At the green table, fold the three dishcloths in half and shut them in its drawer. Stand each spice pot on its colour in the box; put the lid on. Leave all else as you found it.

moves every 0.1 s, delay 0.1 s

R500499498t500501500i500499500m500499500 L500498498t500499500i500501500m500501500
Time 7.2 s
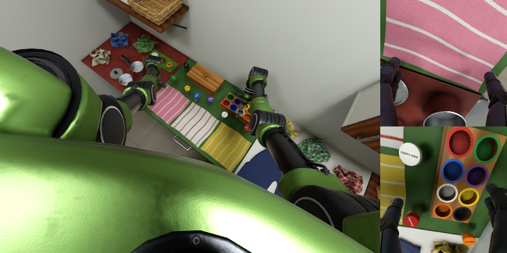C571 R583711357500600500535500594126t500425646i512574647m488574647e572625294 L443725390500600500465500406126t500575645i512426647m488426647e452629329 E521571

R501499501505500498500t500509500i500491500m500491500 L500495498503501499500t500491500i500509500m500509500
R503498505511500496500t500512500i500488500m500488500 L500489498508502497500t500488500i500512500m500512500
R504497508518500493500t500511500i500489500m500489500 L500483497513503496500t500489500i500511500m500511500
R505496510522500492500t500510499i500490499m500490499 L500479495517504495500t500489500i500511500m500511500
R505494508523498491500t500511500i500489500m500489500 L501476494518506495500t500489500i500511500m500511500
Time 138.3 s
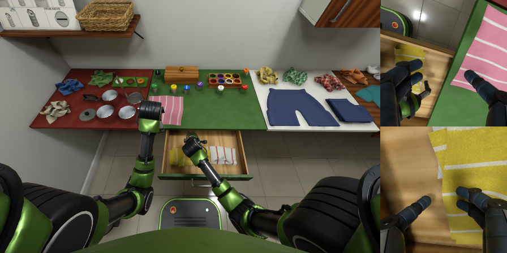C558 R502709344501599515499515401039t500471645i512527647m488527647e551656247 L458661356500600507479493598066t500542645i512459647m488459647e448654264 E500557

hold
R500501499
R501502499
hold
hold
R500501499
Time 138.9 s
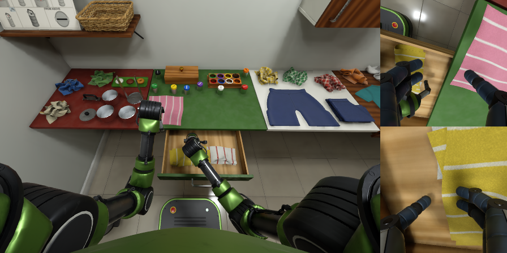C558 R502709344500599516499516401039t500471645i512527647m488527647e551656247 L458661356500600507479493598066t500542645i512459647m488459647e448654264 E500557

hold
hold
hold
R500501500
R500502500
hold
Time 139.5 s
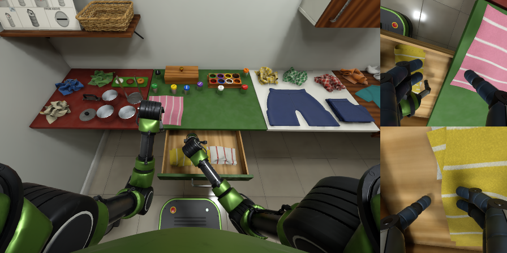C558 R502710344500599516499516401039t500471645i512527647m488527647e551656247 L458661356500600507479493598066t500542645i512459647m488459647e448654264 E500557

hold
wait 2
R500501499
R500502499
hold
hold
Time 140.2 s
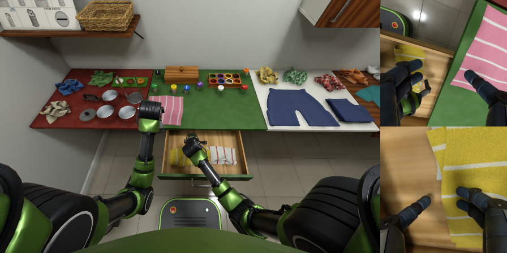C558 R502711344501599515499515401039t500471645i512527647m488527647e551656247 L458661356500600507479493598066t500542645i512459647m488459647e448654264 E500557

hold
hold
R501501499
R501502499
hold
R500502499
Rm500501500
Ri500501500
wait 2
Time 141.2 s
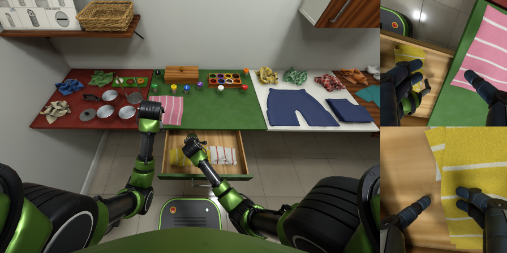C558 R502711344500599515499515401039t500471645i512527646m488527646e551656247 L458661356500600507479493598066t500542645i512459647m488459647e448654264 E500557

R500503499i500502501m500502501
R500504499
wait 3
R500503500i500503501
R500502500501499500500m500503501
R498502500501498500500
R497502500501497500500
R496503501501497500500
R496503501500497500500
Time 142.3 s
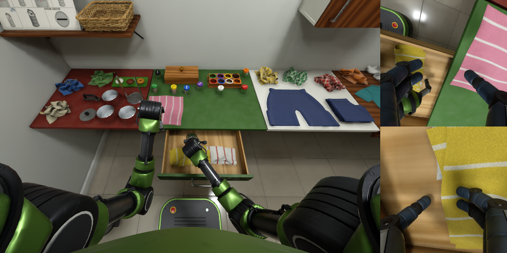C558 R501711344500599515501515401039t500471645i512528646m488528646e551656248 L458661356500600507479493598066t500542645i512459647m488459647e448654265 E500557

R496503501500497501500m500503501
R496503501500497501500
R496503500500496500500i500502501
R496503500501496500500
R496503500501496500500
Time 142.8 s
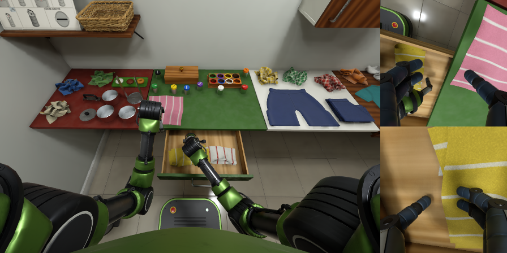C558 R500711345499599515505515401040t500471645i512528646m488528646e550656248 L458661356500600507479493598066t500542645i512459647m488459647e448654265 E500557

R496503501501497500500m500502501
R496503501500497500500i500501501
R496503501500497500500
R495503501500497500500
R495503501501497500500
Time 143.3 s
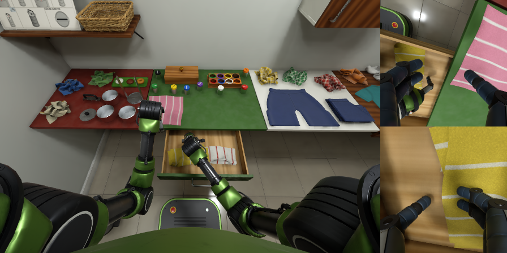C558 R498711346499599515510515402040t500471645i512529647m488528647e550656249 L458661356500600507479493598066t500542645i512459647m488459647e448654265 E500557

hold
Rm500501501
Ri500500501
hold
R500503499500500501500
hold
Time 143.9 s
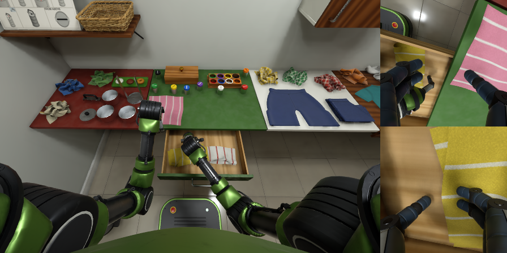C558 R497711346498599515513515402040t500471645i512528647m488528647e549656250 L458660356500600507479493598066t500542645i512459647m488459647e448654265 E500557

hold
Ri500501500
R500503499501500500500
R500501499
R500499499
R500496499
R500492499
R501487499m500501500
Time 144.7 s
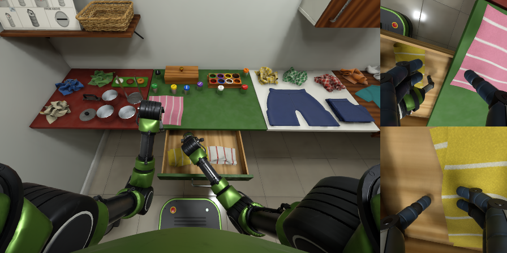C557 R500713349498599515513515402040t500471645i512528647m488528647e553658252 L461662359500600507479493598066t500542645i512459647m488459647e451656267 E500557

R502483498500501500500i500499500m500500499
R504479497499503500500m500499499
R506475496497505500500
R508470495496506500500
R509466494496507500500
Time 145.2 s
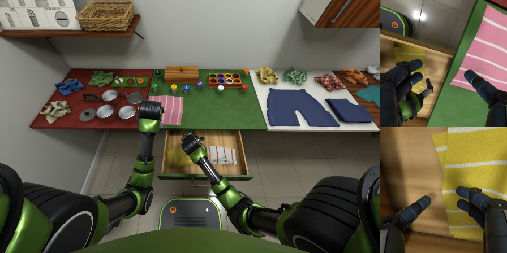C557 R501706348498599515511515402040t500471645i512528647m488528647e553658252 L462662359500600507479493598066t500542645i512459647m488459647e451656267 E500557

R509463495496508499500
R508462497496507499500
R505460500496506499500
R501459504496504500500
R498457507
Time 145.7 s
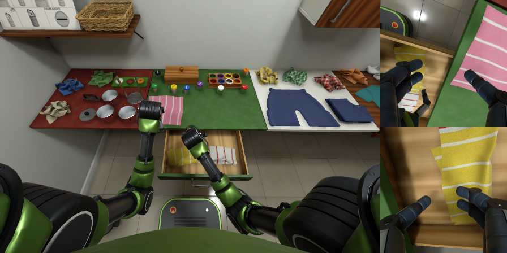C558 R501691344500600509502509400039t500471645i512528647m488528647e548656251 L458660356500600507479493598066t500542645i512459647m488459647e448654264 E500557

R496457510497501500500
R495462509
R496469508
R497480505
R499489502
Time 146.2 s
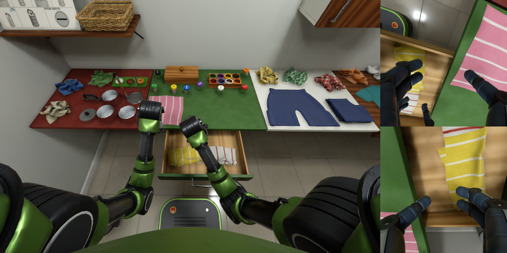C558 R500676347500600506500506400039t500471645i512528647m488528647e543654259 L458661356500600507479493598066t500542645i512459647m488459647e448654264 E500557

hold
hold
hold
hold
B500504500
B500515500
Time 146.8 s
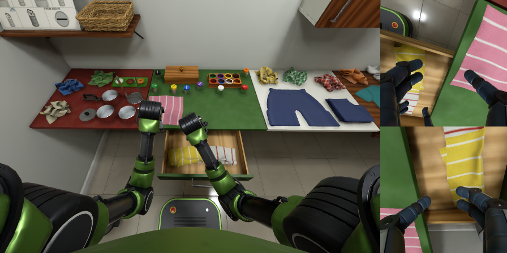C558 R499673348500600506500506400039t500471645i512528647m488528647e542654261 L458661356500600507479493598066t500542645i512459647m488459647e448654264 E500557

B500530500
B501544500
B501554500
B501558500
B500555500
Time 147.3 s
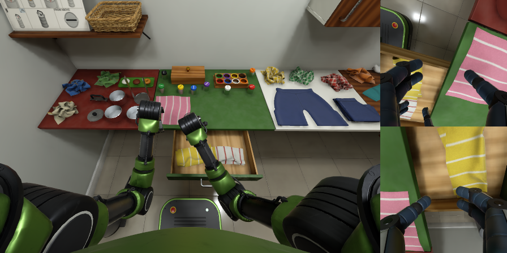C558 R496672349500600506500506400039t500471645i512528647m488528647e539653262 L455659356500600507479493598066t500542645i512459647m488459647e445653265 E500557

B501547500
B500535500
B500519500
hold
hold
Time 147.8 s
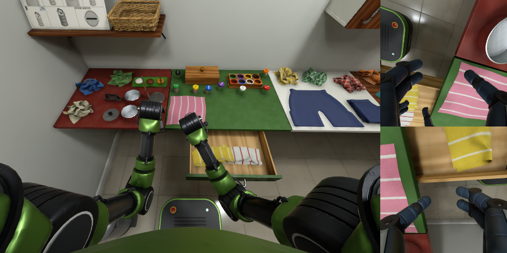C558 R501676347500600506500506400039t500471645i512528647m488528647e545657261 L460663355500600507479493597066t500542645i512459647m488459647e451657263 E500557

hold
hold
hold
hold
hold
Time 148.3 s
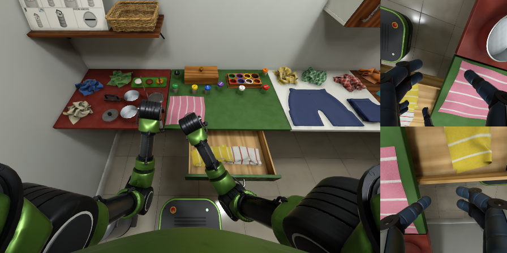C557 R499672349500600506500506400039t500471645i512528647m488528647e542653262 L458660357500600507479493598066t500542645i512459647m488459647e447653265 E500557

hold
hold
R504496506t500491500i500508500m500508500 L504499505500501500500
R506493515t500486500i500513500m500513500 L506499512499502500500
R511488527499500500500t500488500 L511498522499504500500
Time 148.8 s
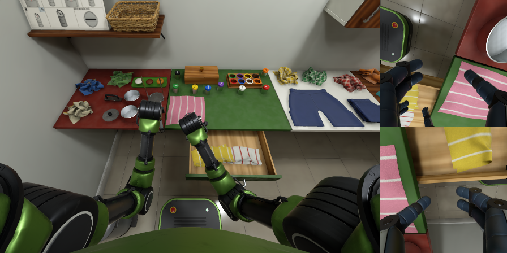C558 R496673348500600506500506400042t500470645i512529647m488529647e539654261 L455661356500600507479493598066t500542645i512459647m488459647e445654264 E500557

R515484537498500500500 L515497530498506500500
R518481543498500500500 L518497535498507500500
R520480546498500500500 L519496538498507501500
R520480547 L519497538498507501500
R518481548499500500500 L518497539498506500500
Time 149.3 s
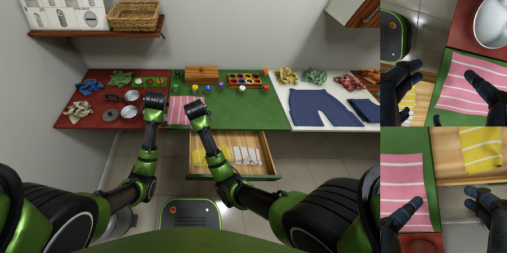C557 R505667363500600503500503400065t500458645i512540647m488541647e540650274 L464659368500600504486496599066t500542645i512459647m488459647e451650276 E500557

R516484549499500500500 L517498541498506500500
R513488550499500500500 L515500544499505500500
R511493552499500500500 L512501547499504500500
R509496553 L510503549
R508498553 L509503550500502500500
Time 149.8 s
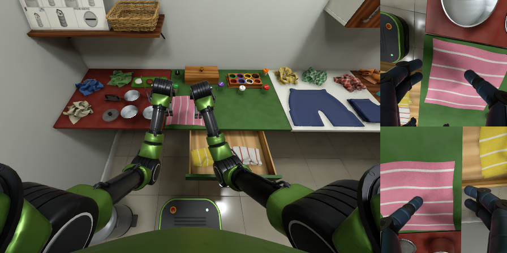C557 R511661382500600501500501400065t500458645i512540647m488541647e538642290 L470659384500600501494499600066t500542645i512459647m488459647e455643291 E500557

R506498552500500500500 L509503549500502500500
R506498545 L507503542
R504498536500500500500 L506502533
R503499522 L503501520
hold
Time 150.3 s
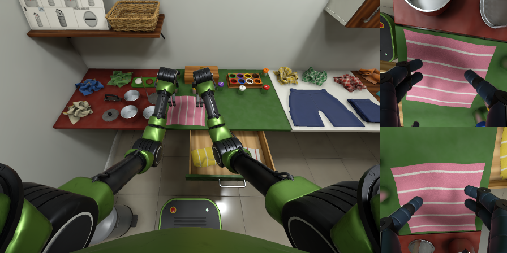C558 R514661401500600500500500400065t500458645i512540647m488541647e536632304 L473661402499600500496500600066t500542645i512459647m488459647e457633304 E500557

hold
hold
hold
hold
R500505499 L501505500500501500500
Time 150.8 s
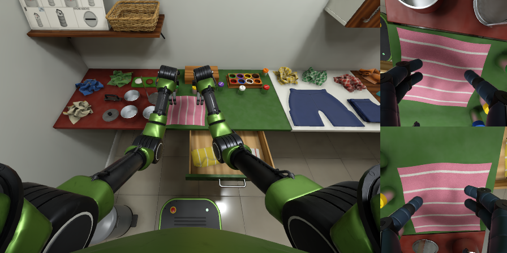C557 R514661404500600500500500400065t500458645i512540647m488541647e536629306 L474661405500600500496500600066t500542645i512459647m488459647e457631306 E500557

R500511499 L501511500
R501521499 L502521500499501500500
R501528499 L502528500
R501534499499500500500 L502533500499501500500
R501536499 L502535500
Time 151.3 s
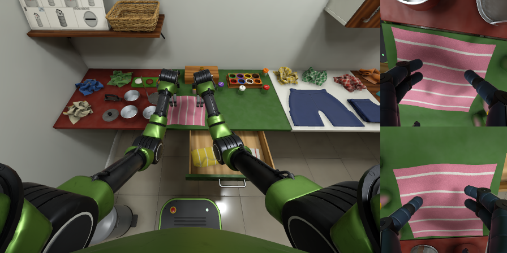C557 R514668404500600500500500400065t500458645i512540647m488541647e537630305 L474668405500600499497501600066t500542645i512459647m488459647e457631306 E500557

R501534499 L502534500
R501531499 L501532500
R501526499 L501527500500501500500
R501523499 L501523500
R501518499 L500518499
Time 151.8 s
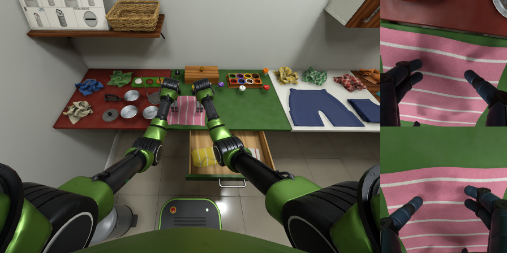C557 R514680404500600499500499400065t500458645i512540647m488541647e537631304 L475680406499600499498501600066t500542645i512459647m488459647e457632304 E500557

R500514499 L500514499
R500511498 L500510499
R500508498 L500508499
R500506498 L500506499
R500504499 L500504499
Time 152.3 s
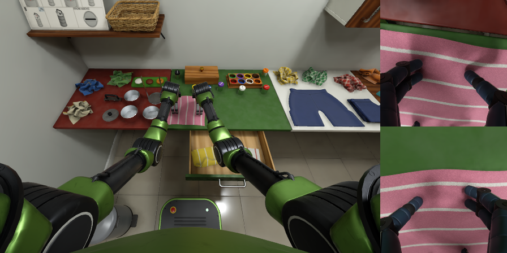C557 R514686404500600499500499400065t500458645i512540647m488541647e537632304 L475686406500600499499501600066t500542645i512459647m488459647e457633304 E500557

L500502499
Ri500501500
hold
R500502499
Lm500500499
Ri500501500
Rt500504500i500496500m500496500 Lt500496500i500504500m500504500
Rt500505500i500495500m500495500 Lt500495500i500505500m500505500
Lm500505500
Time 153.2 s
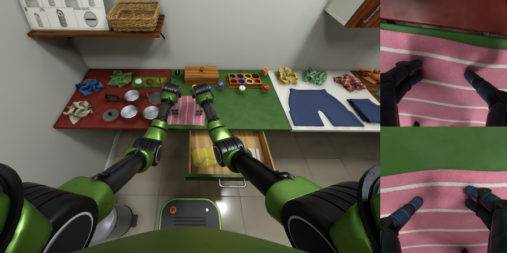C558 R510687404500600499500499400065t500458645i512541647m488541646e534633303 L471687405500600499498501600065t500542645i512459647m488460646e453633303 E500557

Rt500505500i500495500m500495500 Lt500495500m500505500
Rt500505500i500495500m500495500 Lt500495500i500505500m500505500
Rt500505500m500495500 Lt500495500m500505500
Rt500505500i500500499m500495500 Lt500495500i500505500m500505500
Rt500505500i500501500m500495500 Lt500495500i500505500m500505500
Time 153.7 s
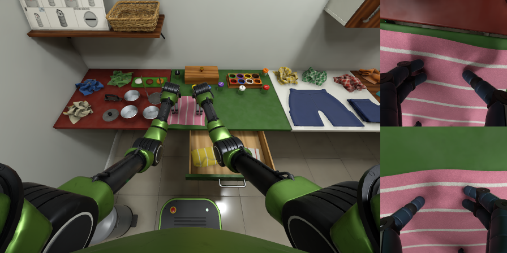C558 R510687404500600499500499400059t500462645i512539647m488536647e534633303 L471687405499600499498501600057t500538645i512461647m488467646e454633303 E500557

Rt500505500i500501500m500495500 Lt500495500i500505500m500505500
Rt500505500 Lt500495500i500505500m500505500
Rt500499500 Lt500495500i500505499m500505500
Rt500499500m500495500 Lt500495500i500505500m500504501
Lt500495500i500505500m500504500
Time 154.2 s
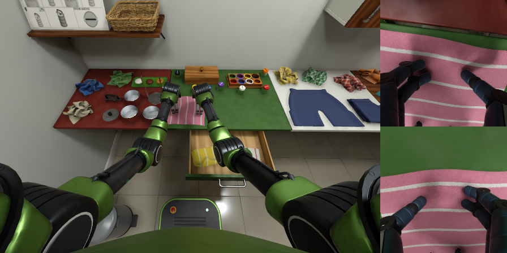C558 R510687404500600500500500400056t500464646i512539646m488535647e534633303 L471687405499600499498501600050t500536646i512464647m488473646e454633303 E500557

Rm500495500 Lt500499500i500505500m500505500
Rt500506499i500496500m500496499 Li500505500m500506500
Rt500516497i500488499m500488498 Lt500501500i500506500
Rt500526493i500481497m500480496 Li500506500m500506500
Rt500526492i500479496m500478495 Li500506500
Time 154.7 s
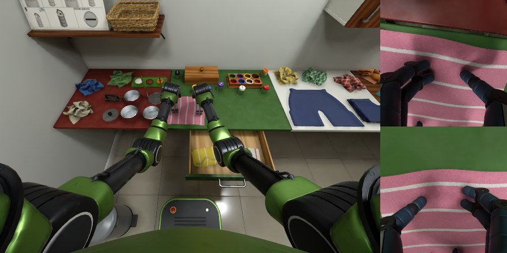C558 R510687404500600499500499400050t500467645i512536646m488533646e534633303 L471687405500600499498501600043t500535646i512471647m488479647e454633303 E500557

Rt500520493i500478495m500481495 Li500506500m500506500
Rt500514496i500484496m500486496 Li500506500m500502500
Rt500509498i500488497m500489497 Li500506500m500502499
Rt500508499i500491499m500490498 Li500506500
Rt500509497i500491498m500489497 Li500506500
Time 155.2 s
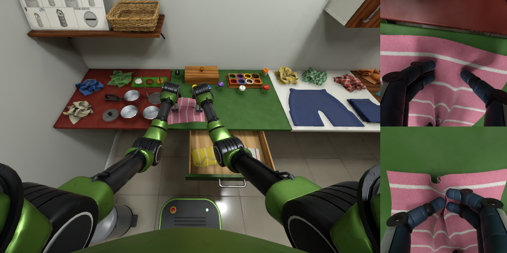C557 R514687405500600499500499400000t500494638i512512642m488510642e537632304 L475686406500600499499501600039t500536646i512480647m488479647e457632305 E500557

Rt500510496i500490497m500488496 Li500506500
Rt500511495i500489496m500486495 Li500506500
Lt500498500i500503499
Rt500512495 Lt500488497i500509496m500508497
Ri500489496m500486495 Lt500478494i500516493m500515495
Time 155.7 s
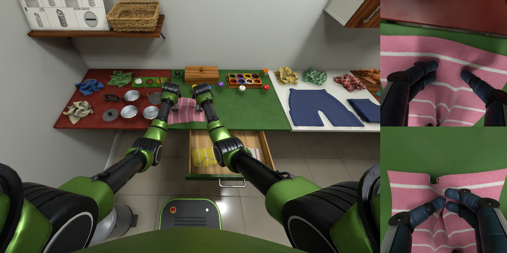C558 R510687404500600499500499400000t500494640i512510643m488510644e534633303 L471687405499600499498501600036t500536646i512483648m488481647e454633304 E500557

Lt500473491i500519491m500519492
Rt500513494i500488495m500485494 Lt500479493i500516494m500516494
Ri500488495m500484494 Lt500487496i500512497m500512497
Rt500514493m500484493 L500499499i500510498
R501502499i500487495 Lt500489496i500511496m500509497
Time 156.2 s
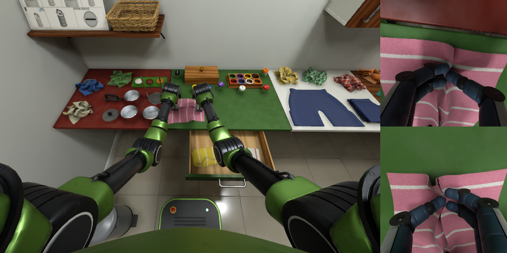C557 R514686405500600499500499400000t500494641i512510644m488510645e537632304 L475687406500600499499501600000t500512640i512500641m488499641e457633304 E500557

R501503499m500484493 Lt500488495i500512495m500509496
L500501500t500487495m500510496
R500503499t500515493i500487494 Li500512495
Lt500486494i500512494
Rm500483493 L500501499t500485494i500513494m500511495
R500504499t500515492
L500502499
Lt500484492i500514493m500511494
R501504498
R501505498
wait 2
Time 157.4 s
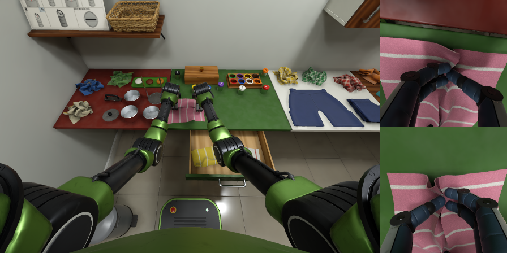C558 R510687404500600500500500400000t500494641i512510645m488510645e534632304 L471687405499600499499501600000t500513642i512502643m488501643e454633304 E500557

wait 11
Lt500506503i500490503m500491503
hold
Lm500491503
hold
L500503499t500504502m500497502
hold
